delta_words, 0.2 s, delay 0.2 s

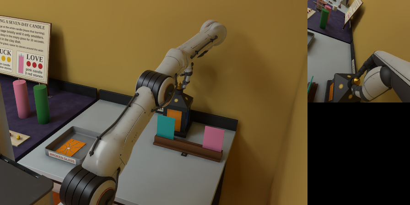R 141 566 1312, -1 100 0, -63 0 78, 13, tips 22 42 176, 23 92 178, 8 61 105, -14 57 94, -31 56 84. Base. Camera 1667, 2 45 89, 100 -4 0

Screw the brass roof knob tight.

R right 0 cw 1 close 4t500505500i500500499m501500500r500500500l501500500 B500500500
